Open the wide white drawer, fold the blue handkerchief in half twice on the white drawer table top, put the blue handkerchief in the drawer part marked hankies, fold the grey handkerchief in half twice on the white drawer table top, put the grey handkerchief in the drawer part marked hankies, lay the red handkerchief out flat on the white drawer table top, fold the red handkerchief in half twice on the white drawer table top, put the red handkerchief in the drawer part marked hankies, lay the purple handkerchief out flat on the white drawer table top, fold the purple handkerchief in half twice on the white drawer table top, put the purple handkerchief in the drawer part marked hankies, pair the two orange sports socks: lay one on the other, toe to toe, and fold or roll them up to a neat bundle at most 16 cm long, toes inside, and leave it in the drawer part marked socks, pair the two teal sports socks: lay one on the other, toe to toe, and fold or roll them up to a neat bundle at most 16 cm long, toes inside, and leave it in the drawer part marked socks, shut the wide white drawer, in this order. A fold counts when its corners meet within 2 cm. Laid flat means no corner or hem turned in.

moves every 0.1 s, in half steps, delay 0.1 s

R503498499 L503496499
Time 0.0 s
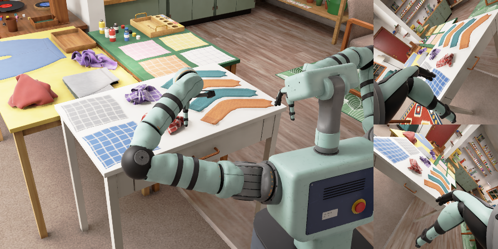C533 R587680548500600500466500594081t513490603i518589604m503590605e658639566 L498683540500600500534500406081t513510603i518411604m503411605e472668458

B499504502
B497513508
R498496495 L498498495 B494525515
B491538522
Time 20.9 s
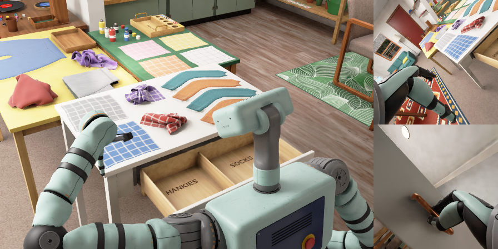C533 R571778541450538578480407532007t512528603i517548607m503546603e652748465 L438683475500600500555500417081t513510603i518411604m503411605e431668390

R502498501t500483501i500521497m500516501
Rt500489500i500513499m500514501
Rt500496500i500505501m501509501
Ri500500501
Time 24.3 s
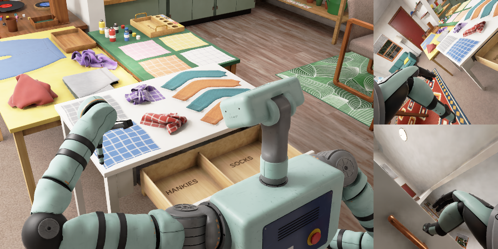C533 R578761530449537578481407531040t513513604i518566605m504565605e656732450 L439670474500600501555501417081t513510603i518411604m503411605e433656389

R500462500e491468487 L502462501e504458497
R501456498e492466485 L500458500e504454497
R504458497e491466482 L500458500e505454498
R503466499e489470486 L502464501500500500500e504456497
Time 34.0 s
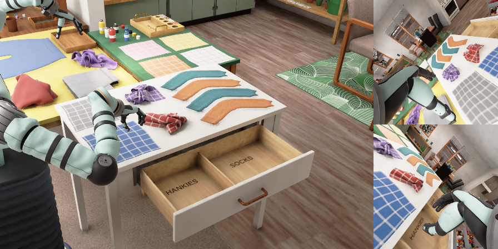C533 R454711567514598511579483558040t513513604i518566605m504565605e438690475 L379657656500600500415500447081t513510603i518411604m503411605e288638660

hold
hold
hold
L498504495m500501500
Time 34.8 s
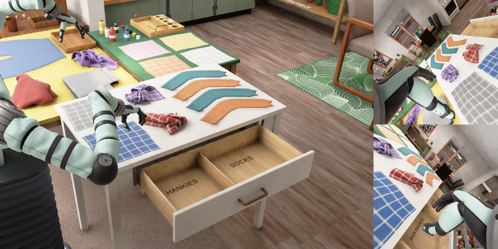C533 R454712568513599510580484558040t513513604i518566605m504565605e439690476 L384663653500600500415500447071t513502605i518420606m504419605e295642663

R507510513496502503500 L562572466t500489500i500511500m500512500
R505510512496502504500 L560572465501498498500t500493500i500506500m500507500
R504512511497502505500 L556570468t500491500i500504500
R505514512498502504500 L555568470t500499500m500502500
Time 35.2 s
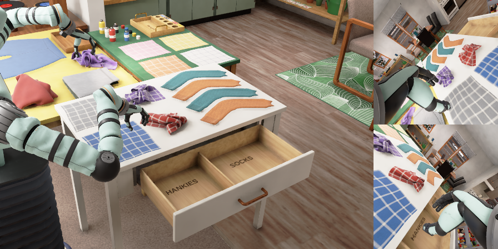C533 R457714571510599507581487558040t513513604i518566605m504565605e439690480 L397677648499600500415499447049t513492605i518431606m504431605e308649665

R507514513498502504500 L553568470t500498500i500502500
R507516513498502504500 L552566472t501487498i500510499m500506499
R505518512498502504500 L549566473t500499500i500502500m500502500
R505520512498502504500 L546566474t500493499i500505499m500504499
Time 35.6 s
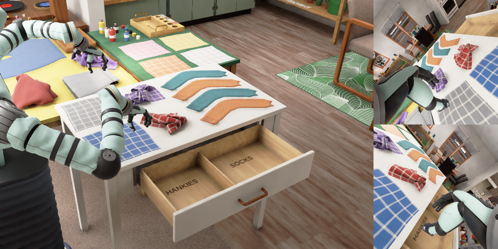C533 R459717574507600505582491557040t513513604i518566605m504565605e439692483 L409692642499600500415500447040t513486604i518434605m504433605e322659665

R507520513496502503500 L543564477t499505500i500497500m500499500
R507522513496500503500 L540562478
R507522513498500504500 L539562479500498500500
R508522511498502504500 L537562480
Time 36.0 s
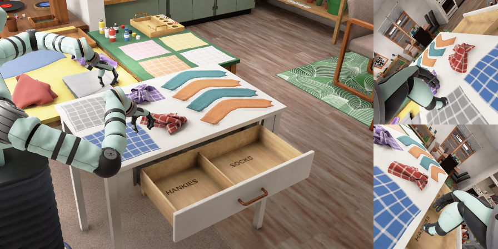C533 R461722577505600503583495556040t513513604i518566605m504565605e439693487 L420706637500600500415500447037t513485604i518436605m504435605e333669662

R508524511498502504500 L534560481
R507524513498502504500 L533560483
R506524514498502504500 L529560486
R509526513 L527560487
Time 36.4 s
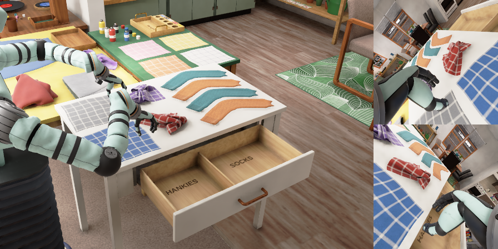C533 R463727580501600501584498555040t513513604i518566605m504565605e438695491 L428720634499600500416499446040t512487604i518435605m504434605e341677657

R509532513 L527558487
R511536514500500500500 L527558487
R511538514 L521556488
R508540511 L518552491
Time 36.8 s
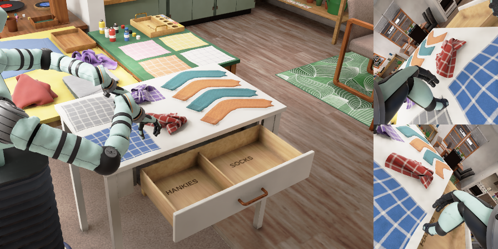C533 R466734584500600500584500555040t513513604i518566605m504565605e437697494 L435733631499600500416499446040t512487604i518435605m504434605e346685651

R504536506 L510544494
R499530502 L502536496
R496526500 L498530499
R496524500 L496524498
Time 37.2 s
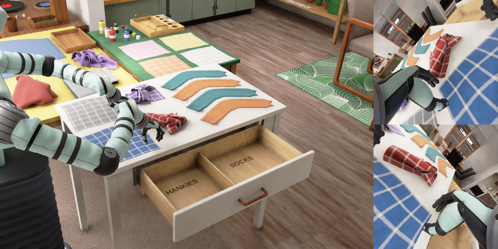C533 R468742586500600500584500555040t513513604i518566605m504565605e435700497 L439743630499600500416499446040t512487604i518435605m504434605e348690648

R496516498 L496516496
R495510497 L495510497
hold
hold
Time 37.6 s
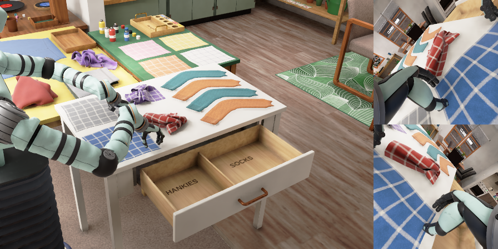C533 R468746586500600500584500555040t513513604i518566605m504565605e434701497 L439747630499600500416500446040t512487604i518435605m504434605e348693647

R497500496
hold
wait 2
R495500497 L496500496
R494502499 L494500495
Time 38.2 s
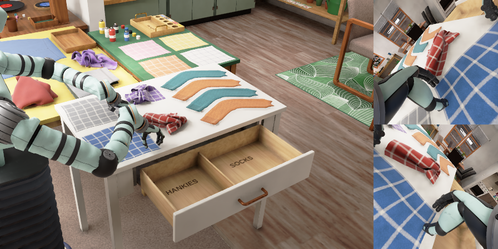C533 R468746586500600500584500555040t513513604i518566605m504565605e434701497 L439747630499600500416500446040t512487604i518435605m504434605e348693647

hold
R495500497
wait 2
R496502498
R496504498 L496504498
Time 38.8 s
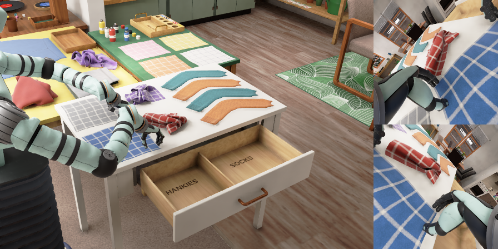C533 R468747586500600500584500555040t513513604i518566605m504565605e434702497 L438747630499600500416500446040t512487604i518435605m504434605e348693647

R495504497 L496506498
R495504497 L495506497
R496504498 L495506497
L496506498
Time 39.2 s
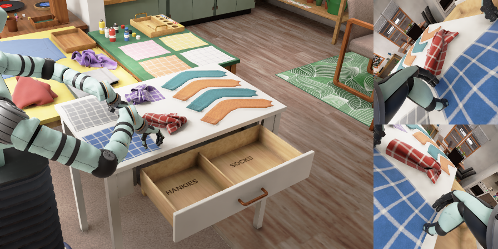C533 R468747586500600500584500555040t513513604i518566605m504565605e433702497 L438748630499600500416500446040t512487604i518435605m504434605e348693646

R496502498 L496506498
L495506497
R495502497 L495506497
R495502497 L495506497
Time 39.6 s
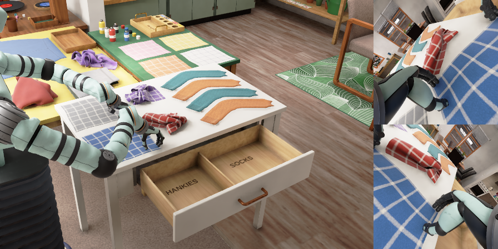C533 R468748586500600500584500555040t513513604i518566605m504565605e433702497 L438749630500600500416500446040t512487604i518434605m504434605e348694646

hold
L496506498
Lm500500501
hold
L495506497
R496502498
hold
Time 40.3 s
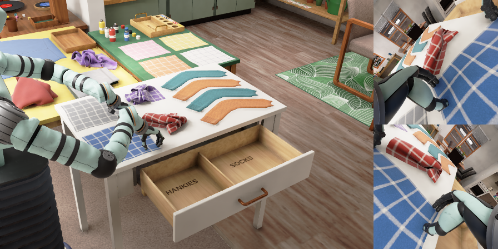C533 R468748586500600500584500555040t513513604i518566605m504565605e433702497 L438749630500600501416500446040t512487604i518435605m504435605e348694646

R496502498
R496504498
Li500499501
R496502498
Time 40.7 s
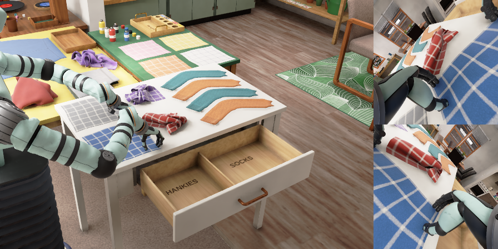C533 R468749586500600500584500555040t513513604i518566605m504565605e433702497 L438749630500600501416500446040t512487604i518435605m504435605e348694646

R496502498
R496504498
Lm500499501
R496506498 L495506497
Rm499500500 Li501499500
Rt500500501 L496506498
R496504498 Li500499499
Rm500501501 Lm499499500
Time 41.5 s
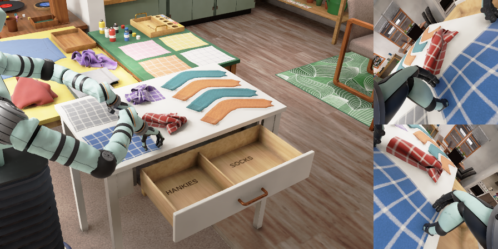C533 R468749586500600500584499555040t512513604i518566605m503565605e433703497 L438749630500600501416500446040t512487604i518434606m504434606e348694646

hold
Rt501500500 Li500501500
Li500501500
Rt500505500i500495500m500495500 Lt500495500i500505500m500505500
hold
Rt500505500m500495500 Li500504500
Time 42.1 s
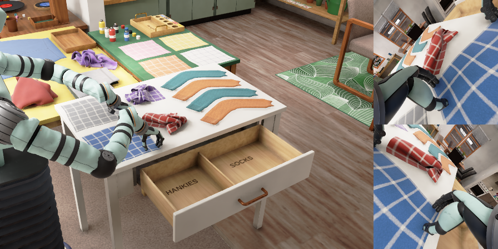C533 R468749586500600500584500555037t512514605i518563605m503563605e433703497 L438749630500600501416500446037t512485604i518436605m503436605e348694646

Rt500505500i500496501m500495500 Lt500496500i500505500m500505500
Rt501506500i500496501m500495500 L495506497m500504500
Ri500495500m500495500 Lt500497500i500504500m500504500
Rt500506500i500493500m500495500 Lt500497500i500504500m500504500
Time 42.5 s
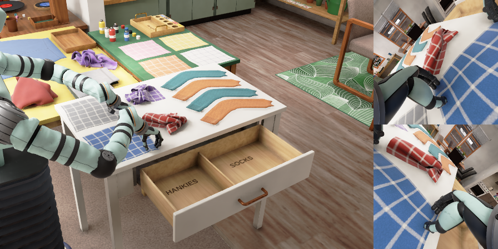C533 R468749586500600500584500555027t512518605i518559606m503557605e433702497 L438749630500600500416500446028t513481604i518440605m503442605e348694646

Rt500506500i500493500m500495500 Lt500497500i500504500m500504500
Rt500507500i500494500m500495500 Lt500496500i500504500m500504500
Rt500507500i500493500m500494500 Li500504500m500504500
Rt500507499i500493499m500494499 Lt500496500i500504500m500504500
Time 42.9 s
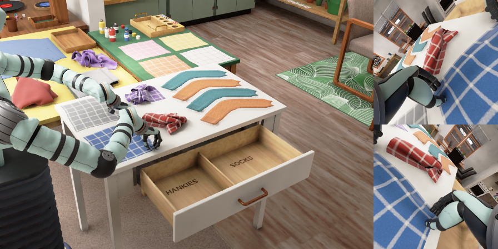C533 R468749586500600500584500555016t512523605i518551606m503551605e433702497 L438749630500600500416500446020t513478604i518444605m503446605e348694646

Rt500508499i500493499m500494499 Lt500496500i500504500m500504500
Rt500507499i500493499m500495500 L496508498t500496500i500504500m500504500
Rm500496501 Lt500496500i500504500m500504500
Rt501501500i500494499m500495500 L495506497t500496500i500504500m500504500
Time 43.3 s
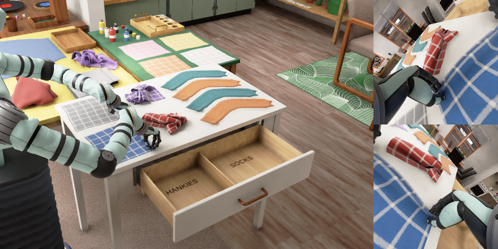C533 R468749586500600500584500555005t512528605i518545606m503545606e433702497 L438749630500600500416500446012t513474604i518449605m503451605e348694646

Ri500493498m500494499 Lt500496500i500504500m500505500
Rt501508498i499495498m501497499 Lt500495500i500504500m500505500
R497504496t502521493i498489495m501494497 Lt500495500i500504500m500505500
Rt504531486i497482491m501491494 Lt500495500i500505500m500505500
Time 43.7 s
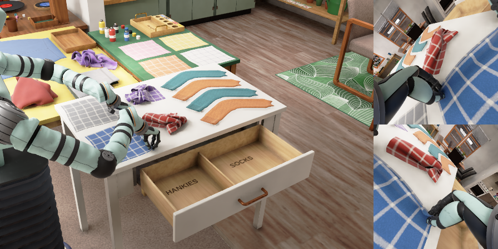C533 R468749586500600500584500555001t513529605i518542605m503542606e433702497 L438749630500600500416500446004t513471605i518454605m503456605e348694646

R496506498t504532483i498479489m501490494 Lt500494500i500505500m500506500
Lt500499499i500506499m500501499
Rt504532483 Li500506498
Ri497479488m502491494 L496506498t500485494i499509496m501506497
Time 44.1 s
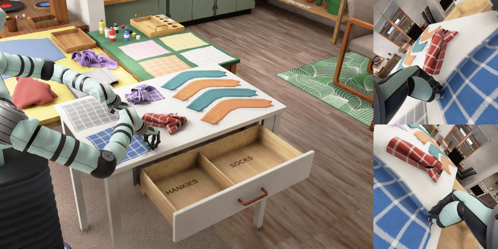C533 R468749586500600500584499555000t512532604i518542605m502540604e433703497 L438749630500600500416500446000t514470605i518457606m503458606e348694646

Ri497478488m502491495 Lt502473489i498515493m501510496
L495506497t504465483i497521489m502513494
Rm501490494 Lt504466482
L496506500
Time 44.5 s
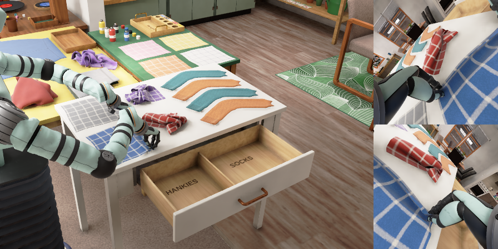C533 R468749586500600500584499555000t513532604i518541605m504540605e433703497 L438749629500600500416500446000t514466605i518456606m503462605e348694646

Lt503468482i497524487
hold
Lt503469483
hold
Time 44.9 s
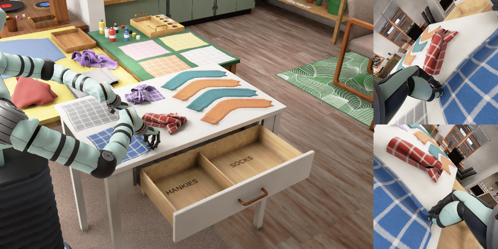C533 R468749586500600500584499555000t513532604i518541605m503540605e433703497 L438749630500600500416500446000t515464604i519454607m503463604e348694646

R497506496
L495508497
hold
L495506497
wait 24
R497498496 L495498497
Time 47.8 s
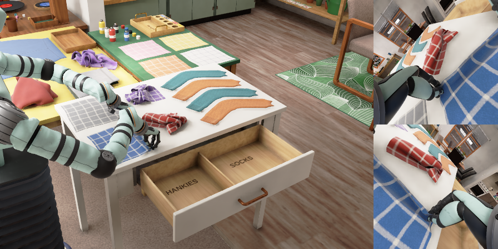C533 R468749586500600500584499555000t513532604i518541605m503540605e433703497 L438749629500600500416500446000t516463604i519453607m503464604e348694646

R497490496 L494490499500498500500
R495480497 L495482497
R489472495 L492474494
R488472492 L487470494
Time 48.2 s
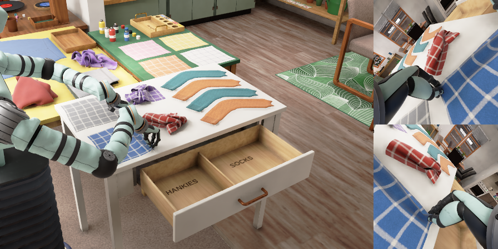C533 R468746586500600500584500555000t513532604i518541605m503540605e433702497 L438746630500600500416500445000t516463604i519453607m503464604e348693647

R488472492 L487472494501500498500
R486472493502502496500 L487474491503500495500
R482474491504502493500 L485476490504500493500
R481476488504500491500 L482476487506500492500
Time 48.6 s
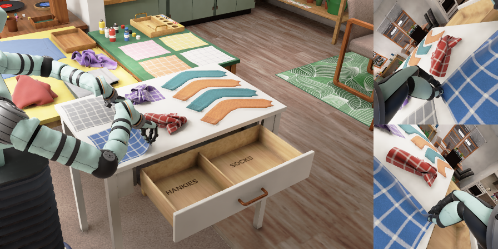C533 R466740584503600501584497554000t513532604i518541605m503540605e434701495 L436740628503600502416503445000t516462604i519453607m503464604e346691649

R480478486506500492500 L480476486506500492500
R478480487506500492500 L479478485506500492500
R476482486504500491500 L477482484506500492500
R476484486505500489500 L475486483506500492500
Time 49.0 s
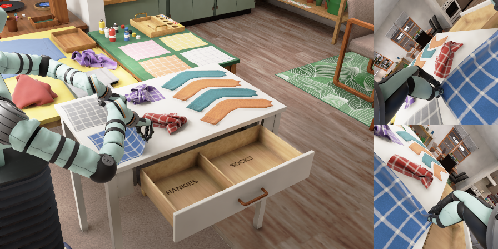C533 R461734582510599506584488554000t513532604i518541605m503540605e434702490 L432734626510599507417512446000t516462604i518453607m503465603e343692651

R474488485507500490500 L474488485507500490500
R472490484507500490500 L473490482508500488500
R473492482506500487500 L473492482508500488500e496504500
R471494481506500487500 L471494481508500488500
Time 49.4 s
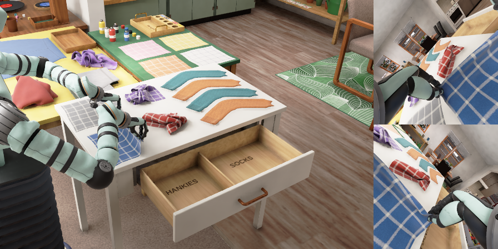C533 R457732579517598511582479553000t512532604i518541605m503540605e432704486 L428732623518598512418521447000t516463604i519453607m503465603e340694651

R470496483508500488500e496504489 L471496481507500490500
R476498486506500492500 L477498484504500491500
R483500489503500495500 L482500487504500493500
R489500495502500496500
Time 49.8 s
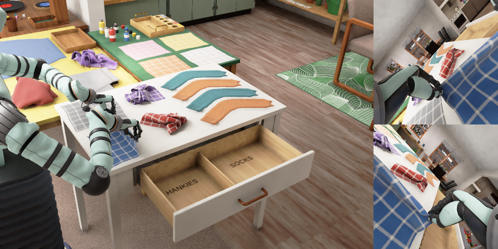C533 R453731576525596516580470552000t512532604i518541605m503540605e430706482 L423731620526595516420530448000t516462604i518453607m503465603e336696651

L496500496
hold
hold
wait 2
R491502496501500498500 L492502494501500498500
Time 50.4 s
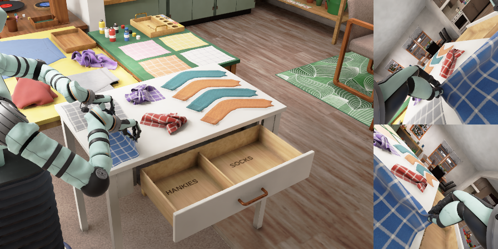C533 R452731576526595517580469551000t512532604i518541605m503540605e430707481 L422730619526595517420531448000t516462604i518453607m503465603e336697651

R485504490503500495500 L487504491504500496500
R480506486504500493500 L482506487505500494500
R477506484504500491500 L479508483506500492500
R477508484505500489500 L478510482507500490500
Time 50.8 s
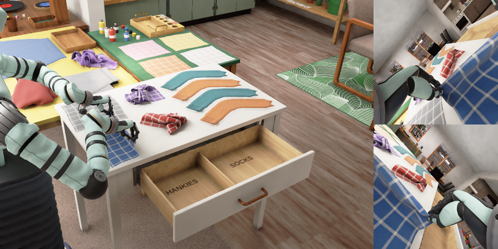C533 R450731574529594518579466551000t512532604i518541605m503540604e428709479 L421731618529594519421534449000t516462604i518453607m503465603e335699651

R476510486507500490500 L477510484507500490500
R476512486507500490500 L479512485506500492500e499504497
R478512487505500489500 L480514486506500492500
R479514488505500489500 L481512484507500490500
